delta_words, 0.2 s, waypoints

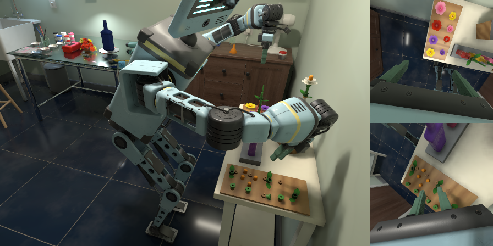R 329 570 661, -38 92 14, 85 28 46, 30. L 399 399 1214, 0 100 0, -32 0 -95, 110. Base. Camera 1479, 0 55 84, 100 -1 0

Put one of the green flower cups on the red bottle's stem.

R left 2 down 16 near 20 tipaway 4 ccw 9 L down 1 tipaway 0
